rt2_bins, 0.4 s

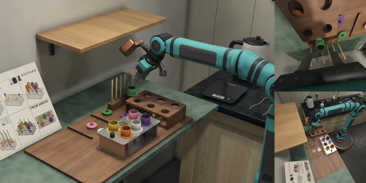R 709 158 1049, 47 15 -87, -29 96 1, 57. Camera -777 1282 1885, 72 -54 -43, -58 -81 4

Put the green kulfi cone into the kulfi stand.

0 134 130 116 128 128 128 123
